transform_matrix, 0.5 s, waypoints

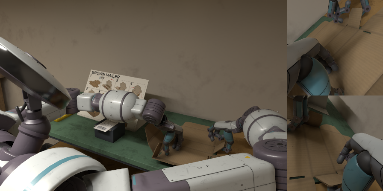R 908 -272 872, 6 15 -99, 45 88 16, 33, tips 24 21 137, 24 95 139, 8 54 93. L 752 -109 862, 0 -1 -100, -99 16 -1, 47, tips 21 -23 152, 30 -89 154, 6 -93 154. Base. Camera -108 -528 1470, 77 53 -34, 58 -82 3
right matrix: -0.893 0.446 0.055 0.908 0.449 0.881 0.148 -0.272 0.017 0.157 -0.988 0.872; gripper: 0.033; thumb: 0.024 0.021 0.137; index: 0.024 0.095 0.139; middle: 0.008 0.054 0.093
left matrix: -0.163 -0.987 0.005 0.752 -0.987 0.163 -0.011 -0.109 0.010 -0.006 -1.000 0.862; gripper: 0.047; thumb: 0.021 -0.023 0.152; index: 0.030 -0.089 0.154; middle: 0.006 -0.093 0.154
base: 0.000 0.000 0.000

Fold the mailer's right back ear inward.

right matrix: -0.893 0.447 0.052 0.902 0.450 0.881 0.149 -0.212 0.021 0.157 -0.987 0.880; thumb: 0.024 0.022 0.137; index: 0.023 0.094 0.139
left matrix: -0.164 -0.986 0.003 0.752 -0.986 0.164 0.000 -0.109 -0.001 -0.003 -1.000 0.843; gripper: 0.048; thumb: 0.022 -0.024 0.153; index: 0.030 -0.092 0.155; middle: 0.006 -0.092 0.155
